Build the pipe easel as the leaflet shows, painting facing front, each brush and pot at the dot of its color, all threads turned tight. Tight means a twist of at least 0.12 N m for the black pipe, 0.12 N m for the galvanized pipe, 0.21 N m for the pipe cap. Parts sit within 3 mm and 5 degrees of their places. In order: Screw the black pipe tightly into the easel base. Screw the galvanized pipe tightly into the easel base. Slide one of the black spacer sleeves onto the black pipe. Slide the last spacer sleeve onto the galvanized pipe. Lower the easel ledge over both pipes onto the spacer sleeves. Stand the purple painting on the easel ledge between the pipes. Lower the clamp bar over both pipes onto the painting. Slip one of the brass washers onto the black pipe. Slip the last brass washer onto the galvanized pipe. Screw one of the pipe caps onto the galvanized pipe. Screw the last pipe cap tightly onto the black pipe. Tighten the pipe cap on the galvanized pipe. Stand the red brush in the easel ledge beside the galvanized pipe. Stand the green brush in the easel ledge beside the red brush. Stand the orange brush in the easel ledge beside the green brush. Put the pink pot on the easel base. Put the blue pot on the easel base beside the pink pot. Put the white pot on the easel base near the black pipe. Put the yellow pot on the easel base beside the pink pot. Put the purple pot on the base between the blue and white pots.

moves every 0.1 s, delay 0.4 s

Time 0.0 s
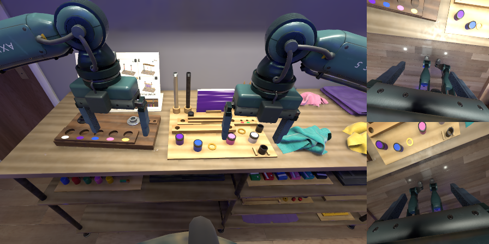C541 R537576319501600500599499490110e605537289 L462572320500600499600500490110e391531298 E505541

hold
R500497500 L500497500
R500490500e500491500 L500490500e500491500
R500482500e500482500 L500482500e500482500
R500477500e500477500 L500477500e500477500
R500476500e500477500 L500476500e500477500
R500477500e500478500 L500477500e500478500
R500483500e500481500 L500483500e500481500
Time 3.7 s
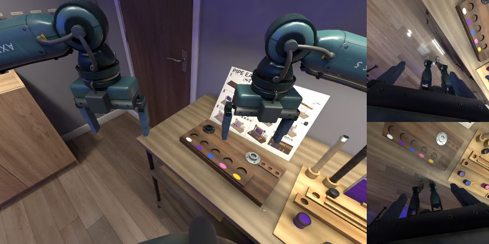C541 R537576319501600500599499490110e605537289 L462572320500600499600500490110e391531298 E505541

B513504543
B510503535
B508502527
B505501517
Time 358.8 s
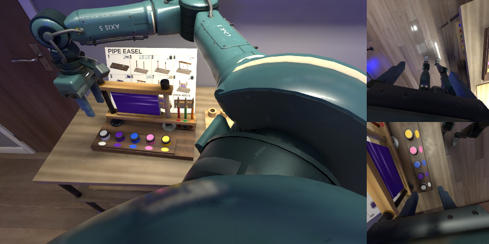C548 R432588340500600501488501401050e506533356 L401572242501600499556500583110e387528170 E444548

hold
hold
hold
hold
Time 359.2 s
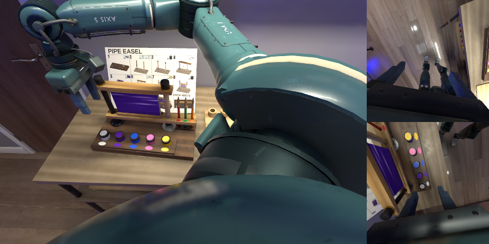C548 R431584339500600501488501401050e506532355 L401572242501600499556500583110e387528170 E444548

hold
hold
hold
hold
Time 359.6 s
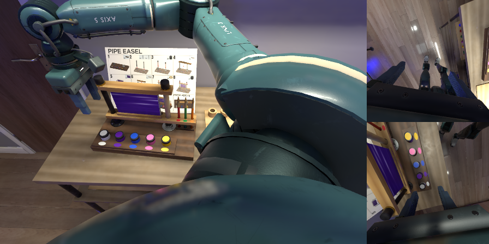C548 R431584339500600501488501401050e506532355 L401572242501600499556500583110e387528170 E444548

hold
hold
hold
hold
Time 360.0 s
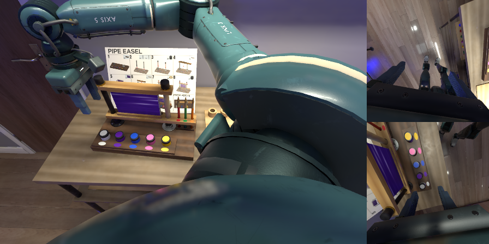C548 R431584339500600501488501401050e506532355 L401572242501600499556500583110e387528170 E444548

done
